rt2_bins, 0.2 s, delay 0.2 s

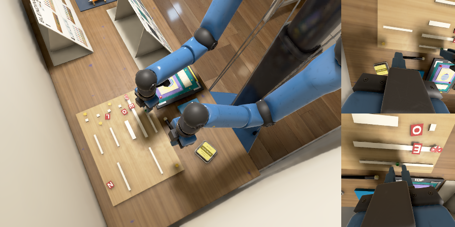R 519 -80 44, 0 0 -100, 26 -97 0, 21. L 502 131 134, 21 -1 -98, -4 -100 0, 0. Base. Camera 686 328 1022, -23 -32 -92, -89 45 6

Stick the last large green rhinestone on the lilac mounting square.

0 128 128 124 128 128 128 197 128 128 128 128 128 128 254 128 128 128
